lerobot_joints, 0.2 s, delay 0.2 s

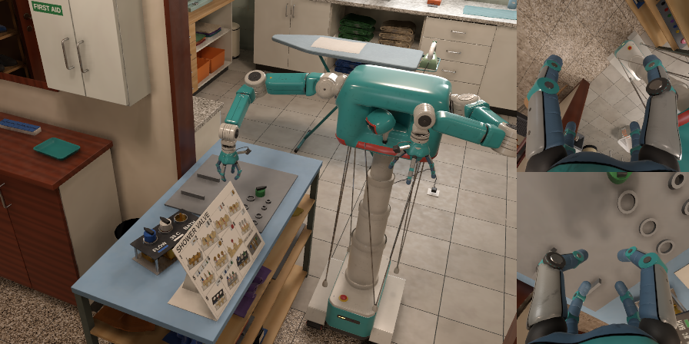R joints 7 86 -28 90 85 -69 8, 334 -602 125, 0 -1 -100, 100 -6 0, 57, tips 0 -35 124, 35 0 123, 0 35 123, -35 0 123. L joints 87 49 -59 110 -79 101 -10, 396 141 390, 0 0 -100, 0 -100 0, 126, tips 0 73 123, 73 0 123, 0 -73 123, -73 0 123. Torso joints 563. Base. Camera 1969 193 1348, -77 -31 -55, -39 92 2
{"right_j1.pos": 7.2, "right_j2.pos": 85.6, "right_j3.pos": -28.4, "right_j4.pos": 90.2, "right_j5.pos": 84.6, "right_j6.pos": -68.6, "right_j7.pos": 8.1, "right_grip.pos": 45, "right_thumb_x.pos": 0.0, "right_thumb_y.pos": -35.3, "right_thumb_z.pos": 123.6, "right_index_x.pos": 34.9, "right_index_y.pos": 0.0, "right_index_z.pos": 123.2, "right_middle_x.pos": 0.0, "right_middle_y.pos": 35.1, "right_middle_z.pos": 123.3, "right_ring_x.pos": -34.9, "right_ring_y.pos": 0.0, "right_ring_z.pos": 123.2, "left_j1.pos": 87.3, "left_j2.pos": 48.9, "left_j3.pos": -59.3, "left_j4.pos": 109.6, "left_j5.pos": -78.7, "left_j6.pos": 101.5, "left_j7.pos": -9.7, "left_grip.pos": 100, "left_thumb_x.pos": 0.0, "left_thumb_y.pos": 72.7, "left_thumb_z.pos": 123.1, "left_index_x.pos": 72.8, "left_index_y.pos": 0.0, "left_index_z.pos": 123.1, "left_middle_x.pos": 0.0, "left_middle_y.pos": -72.8, "left_middle_z.pos": 123.1, "left_ring_x.pos": -72.7, "left_ring_y.pos": 0.0, "left_ring_z.pos": 123.1, "t1.pos": 562.7, "forward.pos": 0.0, "left.pos": 0.0, "turn_left.pos": 0.0}

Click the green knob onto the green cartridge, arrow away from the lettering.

{"right_j1.pos": -1.8, "right_j2.pos": 86.2, "right_j3.pos": -30.4, "right_j4.pos": 111.3, "right_j5.pos": 72.9, "right_j6.pos": -62.0, "right_j7.pos": 29.4, "right_grip.pos": 45, "right_thumb_x.pos": 0.0, "right_thumb_y.pos": -35.1, "right_thumb_z.pos": 123.6, "right_index_x.pos": 35.0, "right_index_y.pos": 0.0, "right_index_z.pos": 123.2, "right_middle_x.pos": 0.0, "right_middle_y.pos": 34.8, "right_middle_z.pos": 123.1, "right_ring_x.pos": -34.9, "right_ring_y.pos": 0.0, "right_ring_z.pos": 123.4, "left_j1.pos": 87.3, "left_j2.pos": 48.9, "left_j3.pos": -59.3, "left_j4.pos": 109.6, "left_j5.pos": -78.7, "left_j6.pos": 101.4, "left_j7.pos": -9.6, "left_grip.pos": 100, "left_thumb_x.pos": 0.0, "left_thumb_y.pos": 72.7, "left_thumb_z.pos": 123.1, "left_index_x.pos": 72.8, "left_index_y.pos": 0.0, "left_index_z.pos": 123.1, "left_middle_x.pos": 0.0, "left_middle_y.pos": -72.8, "left_middle_z.pos": 123.1, "left_ring_x.pos": -72.8, "left_ring_y.pos": 0.0, "left_ring_z.pos": 123.1, "t1.pos": 562.7, "forward.pos": -0.1, "left.pos": 0.0, "turn_left.pos": 0.0}
